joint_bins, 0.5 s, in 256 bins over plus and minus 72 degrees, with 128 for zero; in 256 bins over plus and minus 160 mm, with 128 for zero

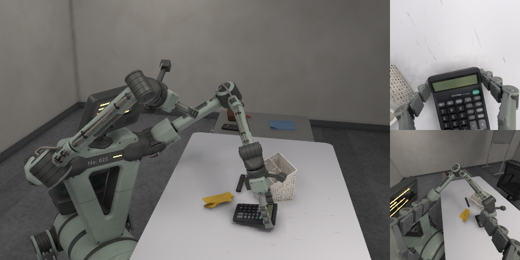R joints 114 10 -56 53 149 -98 152, 444 95 429, -51 74 -44, 86 43 -28, 116. L joints -31 129 27 104 100 -68 -104, 569 392 21, 25 23 -94, 65 -76 -1, 103. Torso joints 146. Camera 1389 -509 789, -76 54 -36, 57 82 2

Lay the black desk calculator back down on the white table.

128 128 128 128 128 128 128 254 126 128 127 129 126 130 129 206 128
